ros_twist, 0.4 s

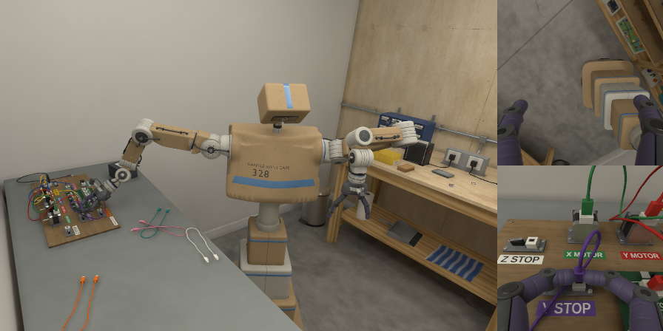R 103 -852 43, 47 -70 -54, -83 -56 0, 6, tips 0 -13 129, 0 11 130. L 313 262 195, 0 0 -100, 0 -100 0, 126, tips 0 75 146, 0 -74 147. Base. Camera 1358 -193 814, -92 5 -38, 3 100 6

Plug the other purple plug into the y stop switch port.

right_twist: {linear: {x: -0.001, y: -0.001, z: -0.007}, angular: {x: 0.00, y: 0.00, z: 0.00}}
right_gripper: {position: 0.000}
right_thumb: {thumb_x: 0.000, thumb_y: 0.000, thumb_z: 0.000}
right_index: {index_x: 0.000, index_y: 0.000, index_z: 0.000}
left_twist: {linear: {x: 0.000, y: 0.000, z: 0.000}, angular: {x: 0.00, y: 0.00, z: 0.00}}
left_gripper: {position: 0.126}
left_thumb: {thumb_x: 0.000, thumb_y: 0.000, thumb_z: 0.000}
left_index: {index_x: 0.000, index_y: 0.000, index_z: 0.000}
cmd_vel: {linear: {x: 0.000, y: 0.000}, angular: {z: 0.000}}
